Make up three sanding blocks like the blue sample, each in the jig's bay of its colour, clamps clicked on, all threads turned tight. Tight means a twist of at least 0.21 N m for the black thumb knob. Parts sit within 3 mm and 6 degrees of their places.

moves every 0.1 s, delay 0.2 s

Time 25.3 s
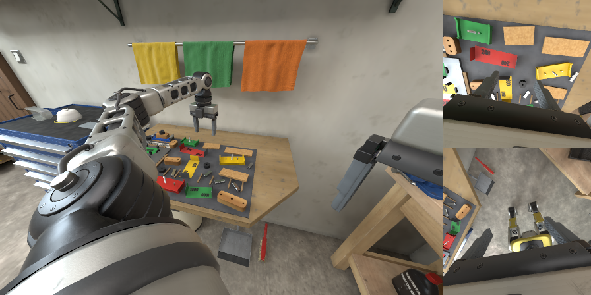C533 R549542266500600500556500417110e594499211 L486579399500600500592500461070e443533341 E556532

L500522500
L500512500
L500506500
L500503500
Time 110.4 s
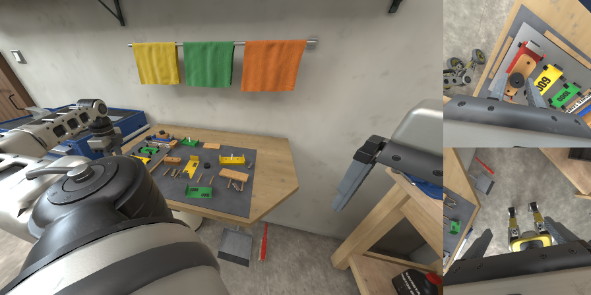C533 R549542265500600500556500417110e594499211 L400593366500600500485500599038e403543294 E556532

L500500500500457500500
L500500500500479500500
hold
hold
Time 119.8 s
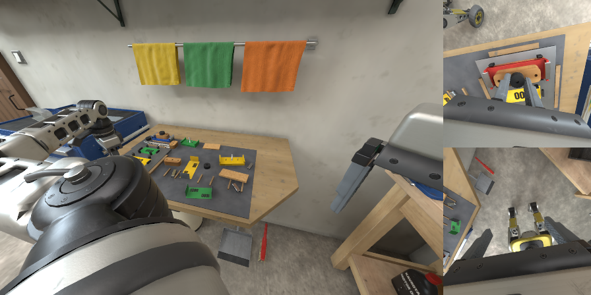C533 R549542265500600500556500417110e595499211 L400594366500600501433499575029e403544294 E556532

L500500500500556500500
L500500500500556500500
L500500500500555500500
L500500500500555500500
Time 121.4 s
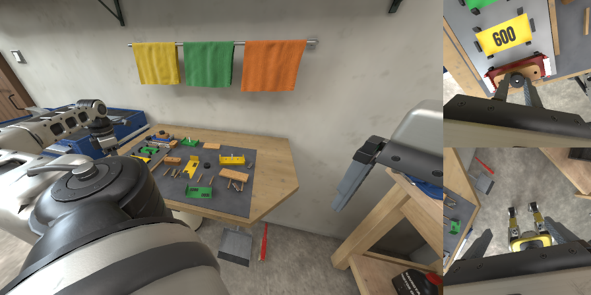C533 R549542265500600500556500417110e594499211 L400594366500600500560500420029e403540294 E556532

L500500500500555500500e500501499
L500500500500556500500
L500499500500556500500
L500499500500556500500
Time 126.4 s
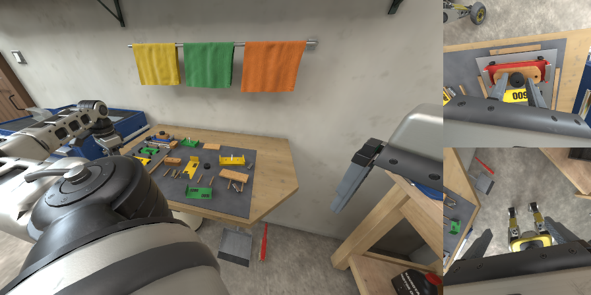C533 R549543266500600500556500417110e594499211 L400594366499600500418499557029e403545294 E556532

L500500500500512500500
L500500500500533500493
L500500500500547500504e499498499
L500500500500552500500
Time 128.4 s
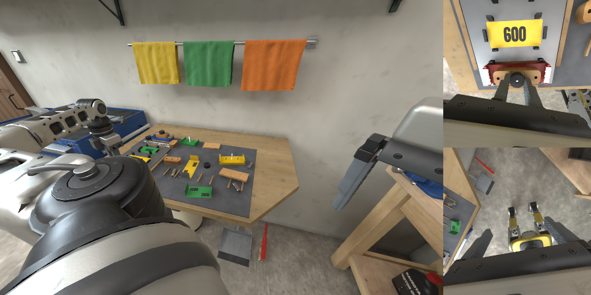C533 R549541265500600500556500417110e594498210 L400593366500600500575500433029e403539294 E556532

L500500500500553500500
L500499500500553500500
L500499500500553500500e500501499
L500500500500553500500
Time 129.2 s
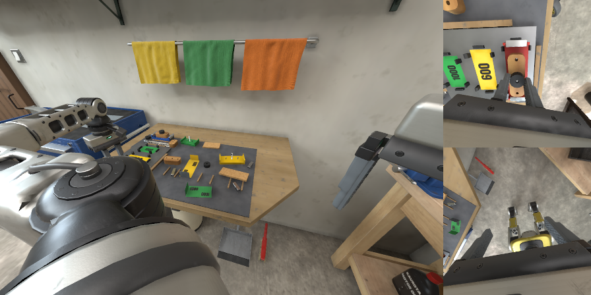C533 R549541265500600500556500417110e594498210 L400592366500600500441500419029e403537294 E556532

hold
hold
L500500500500510500500
L500500500500518500500
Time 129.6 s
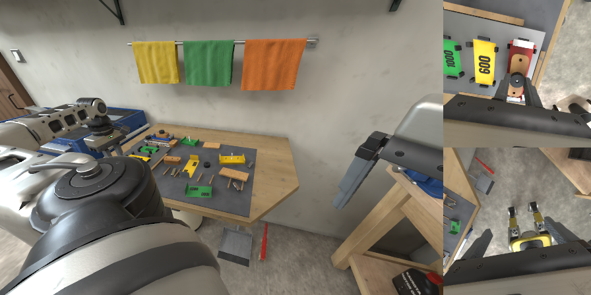C533 R549541266500600500556500417110e594498210 L400592366500600500470500405028e403537294 E556532

L500500500500513500500
L500500500500505500500
hold
hold
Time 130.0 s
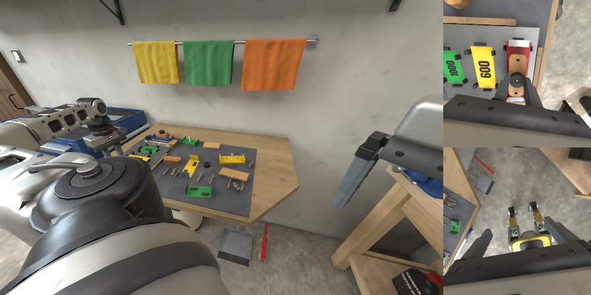C533 R549541265500600500556500417110e594498210 L400592366500600500455500411029e403537294 E556532

L500500500500501500512
hold
hold
hold
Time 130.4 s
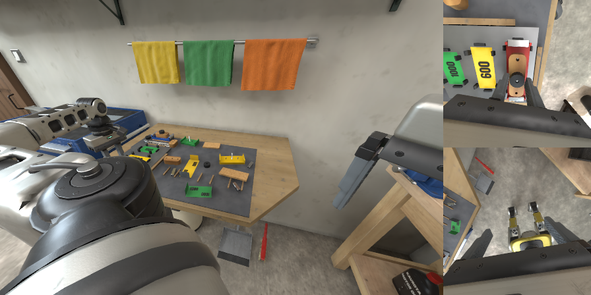C533 R549541265500600500556500417110e594498210 L400592366500600500454500411040e403537294 E556532

L500495500
L500487500
L505483499
L513485498500498500500
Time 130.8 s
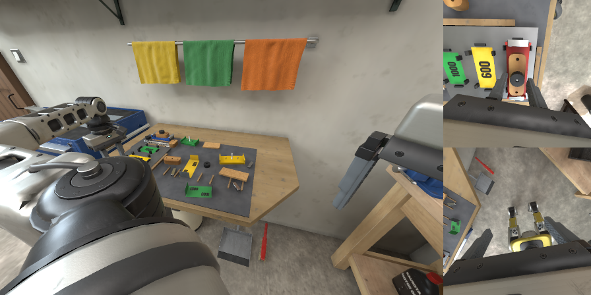C533 R549541265500600500556500417110e594498210 L400590366500600500454500411040e403536294 E556532

L525489497500497500500e499501499
L538493496500495500500
L546496496500494500500
L548499495499494500500
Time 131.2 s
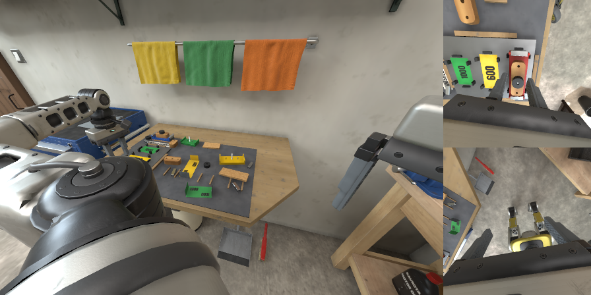C533 R549541266500600500556500417110e594498211 L408585365500600500457500410040e403536293 E556532

L549501495499494499500
R500500500 L549502495500494499500
L548504495500494500500
L548505495500494500500
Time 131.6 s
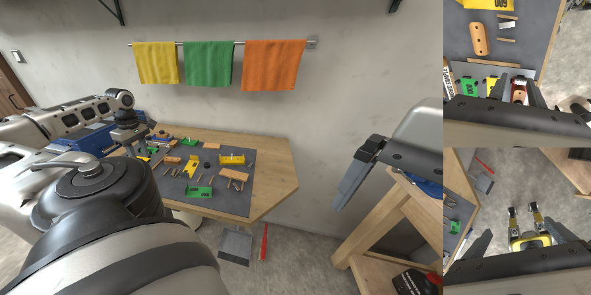C533 R549541265500600500556500417110e594498211 L429585363500600500465500406040e403535295 E556532

L548507496500494499500e507503519
L548508495500494499500e510504523
L545509495500494500500e511503524
L539511496500494500500
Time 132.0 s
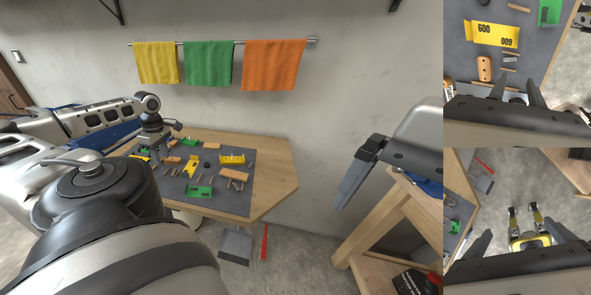C533 R549541265500600500556500417110e594498210 L453587360500600500475500403040e407535305 E556532

L529512498500496499500
L518512498499498499500
L509510499
L503506500500499500500
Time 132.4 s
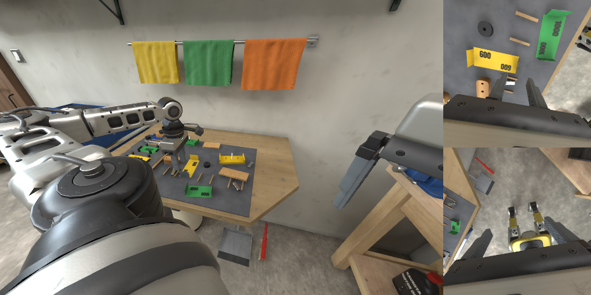C533 R549540265500600500556500417110e594498210 L465592359500600500481500402040e410535311 E556532

L500503500
L500502500
hold
hold
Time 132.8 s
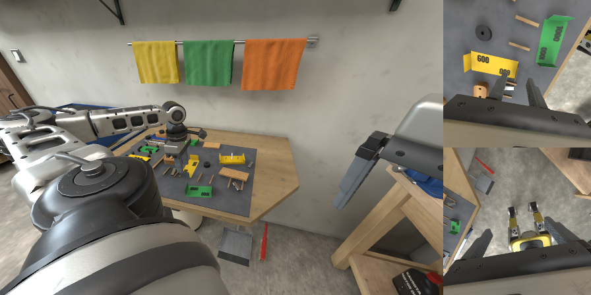C533 R549541265500600500556500417110e594498210 L467594359500600500482500402040e411535313 E556532

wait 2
L500505501500500500481
L499511501
L499514501
L500515501
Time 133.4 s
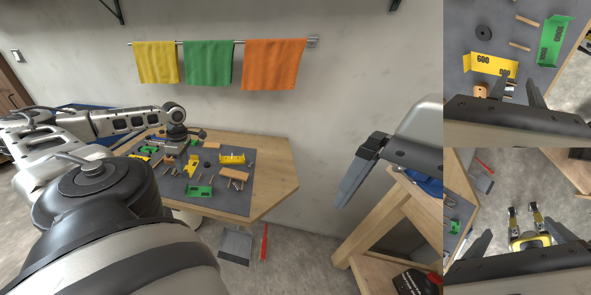C533 R549541265500600500556500417110e594498210 L467595359500600500482500402026e412535313 E556532

L500514500
L500510500
L500506500501500500500
L500504500
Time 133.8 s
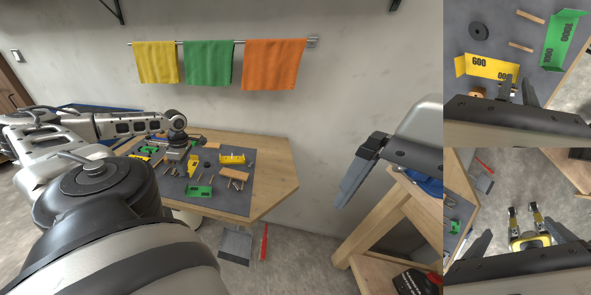C533 R549541265500600500556500417110e594498210 L467601359500600500482500402021e412535314 E556532

hold
hold
hold
L501500500500500500479
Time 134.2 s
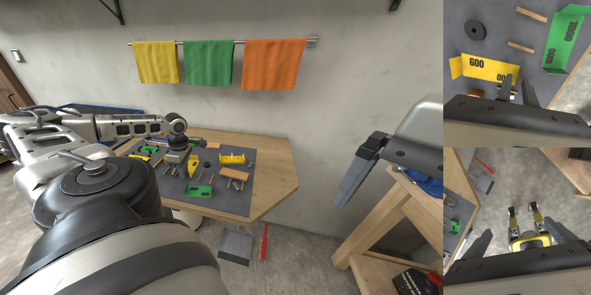C533 R549541265500600500556500417110e594498210 L467603359500600501482501402021e412535314 E556532

hold
L500500500
hold
L500496500
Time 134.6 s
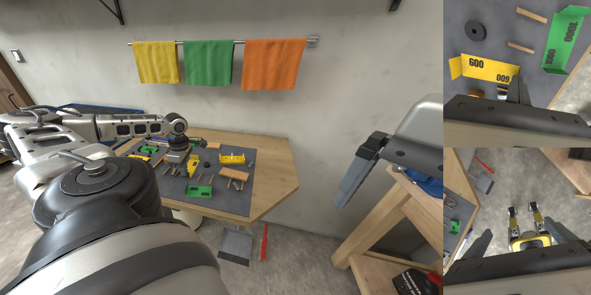C533 R549541265500600500556500417110e594498210 L467603359500600501482501402000e412535314 E556532

L500488500e498504498
L497482501500497500500
L490478504499491500500
L480478509499482500500
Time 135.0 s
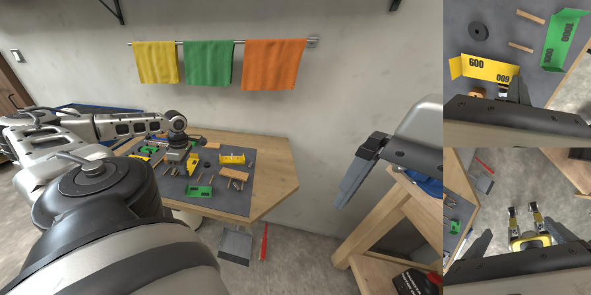C533 R549541265500600500556500417110e594498210 L467600359500600501482501402000e412535314 E556532

L469481515499472500500
L462485519499466500500
L459488520499463500500e496501493
L458491520499462500500e497502494
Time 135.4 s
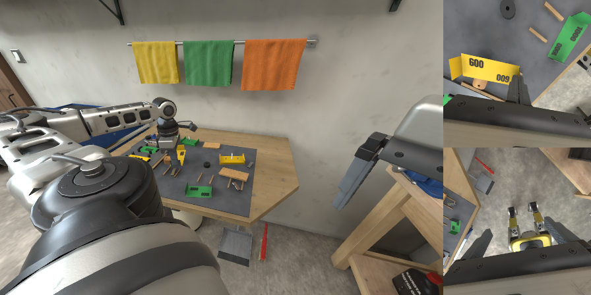C533 R549541265500600500556500417110e594498210 L456591364500600499515499401000e410535310 E556532

L458494520499462499500e499501498
L459497520499462499500e500500500
L460499521499463500500e502501504
L463502519499466500500e503501505
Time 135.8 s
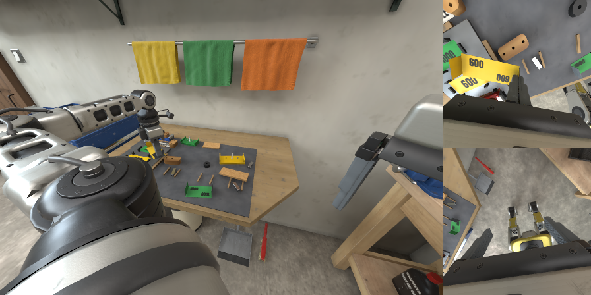C533 R549541265500600500556500417110e594498210 L438588373503600498566497425000e409535308 E556532

L468506516500471500500
L476508512500479500500
L485509507500487500500
L493508504500493500500
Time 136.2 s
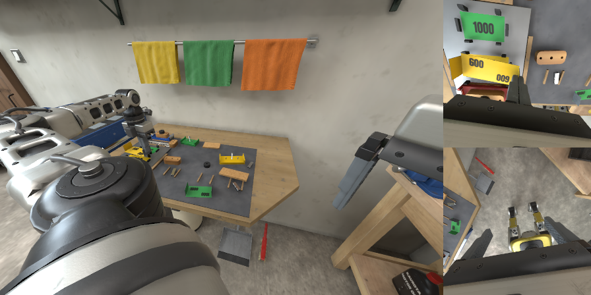C533 R549541265500600500556500417110e594498210 L423589381504600498593495465000e410536310 E556532

L498506502
L500504500
hold
L500501500
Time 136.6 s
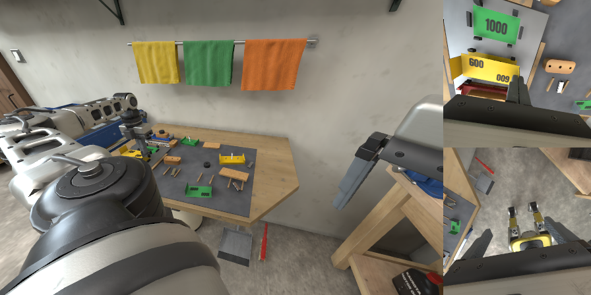C533 R549541265500600500556500417110e594498210 L420593382505600498596495473000e410536312 E556532

hold
hold
hold
L500505500
L499509501
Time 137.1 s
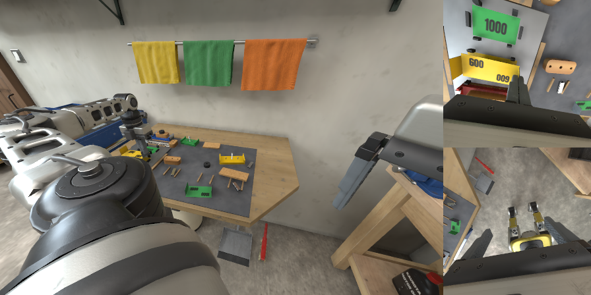C533 R549541265500600500556500417110e594498210 L420593382505600498596495473000e410536312 E556532

L499510501
L500509501
L500507500
L500505500
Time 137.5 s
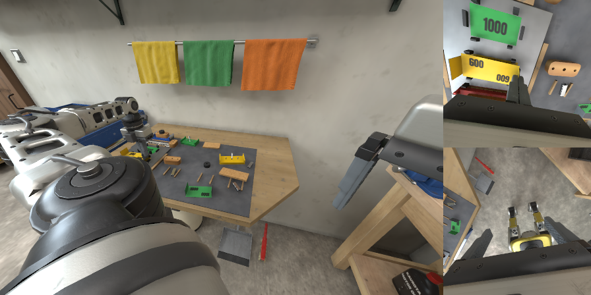C533 R549541265500600500556500417110e594498210 L420597383505600498596495473000e411537312 E556532

L499504500
L498502501
L499504501500499502500
L500506500501499503500
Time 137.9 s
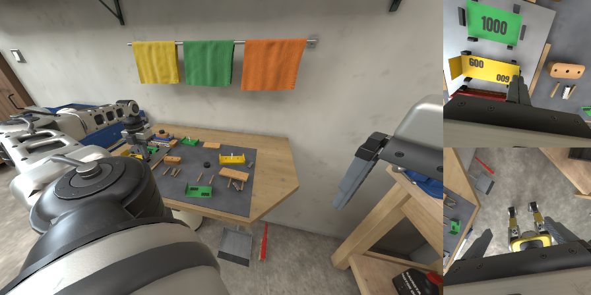C533 R549541265500600500556500417110e594498210 L420599383505600498596495473000e411537312 E556532

L500506500501500503500
L500505499501500503500
hold
L500501500
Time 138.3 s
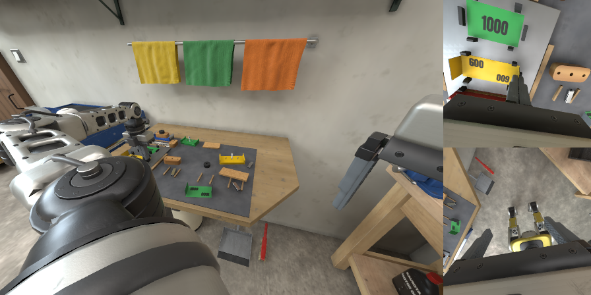C533 R549541265500600500556500417110e594498210 L420601383500600499596500474000e411537312 E556532

hold
hold
L500501500500500500540
L500501500500500500540
L500501500499500500540
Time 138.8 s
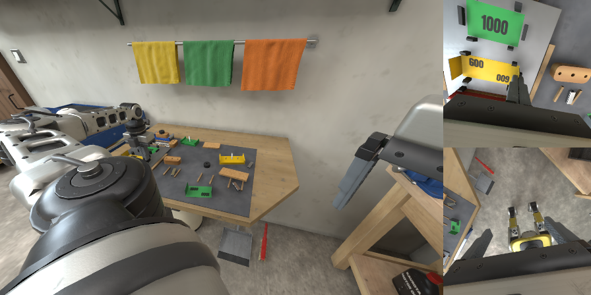C533 R549541265500600500556500417110e594498211 L420601383500600500596500474002e411537312 E556532

L500500500500500500529
hold
hold
L500493500
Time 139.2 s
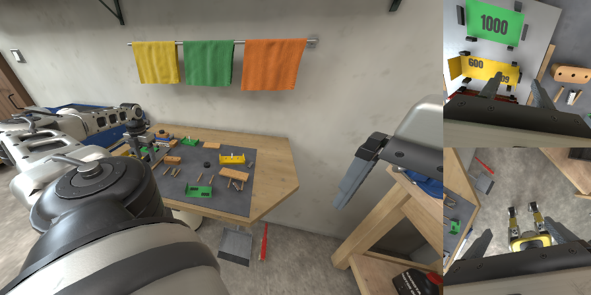C533 R549541265500600500556500417110e594498210 L420601383500600500596500474062e411537312 E556532

L500481500
L506476499499503500500
L516480497499508500500
L530487495499515499500
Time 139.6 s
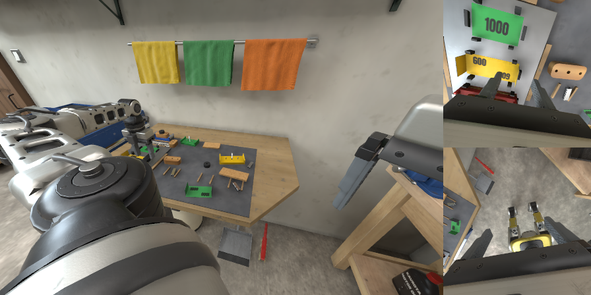C533 R549541265500600500556500417110e594498210 L420596383500600500596500473062e410536311 E556532

L543491492499521498500
L551493490499524498500
L553495489499526497500e505504509
L553497489498526497500
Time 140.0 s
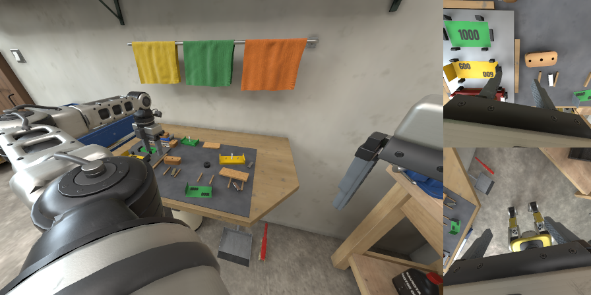C533 R549541265500600500556500417110e594498210 L438590379501600498584498446062e411534313 E556532

L553498490498526498500
L553499490498526498500
L553500489498526498500
L553500489498525498500
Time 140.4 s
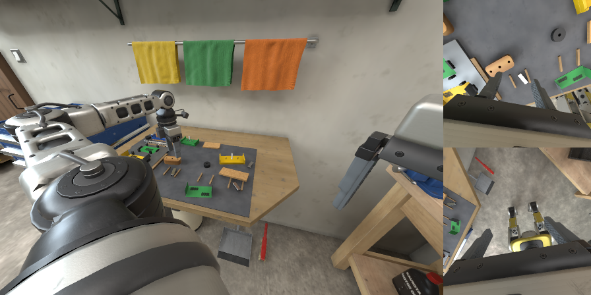C533 R549541265500600500556500417110e594498210 L458589375503600495560494421062e414535318 E556532

L553501489498525499500
L552501489497526499500
L552502489497526499500
L552504490498526499500
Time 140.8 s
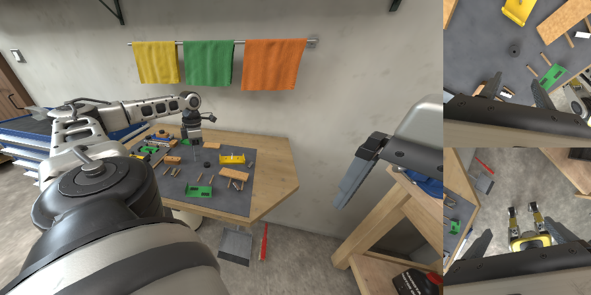C533 R549541265500600500556500417110e594498210 L481589370502600491525491404062e423535328 E556532

L552505490498526499500
L549506490498524500500
L544507491498522500500
L535508493498517500500
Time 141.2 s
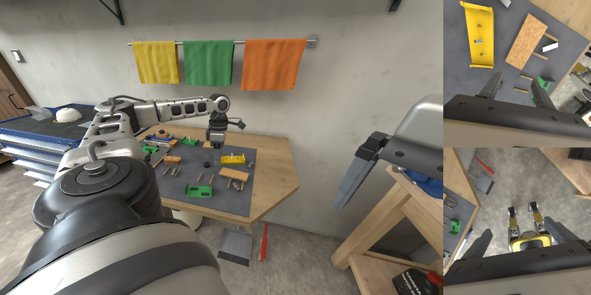C533 R549541265500600500556500417110e594498210 L506591365497599487482486403062e443537341 E556532

L523510496499511500500
L512509498500506500500e511499504
L504506499
hold
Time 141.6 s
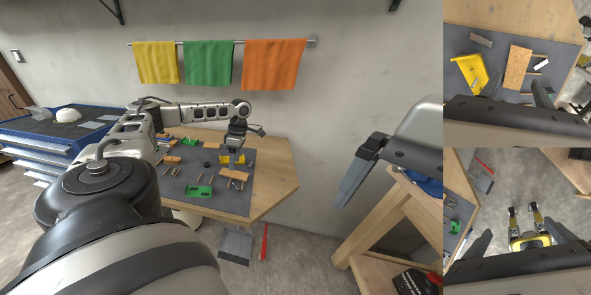C533 R549541265500600500556500417110e594498210 L517595363494599486465484408062e452538345 E556532

L499502499
hold
hold
hold
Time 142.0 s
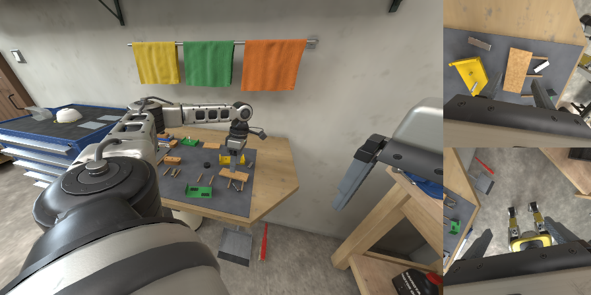C533 R549541265500600500556500417110e594498210 L518597362494599486464485408062e453538345 E556532

hold
L499505500501500499500
L498511500502500498500
L498515500
L499515499
L499513498
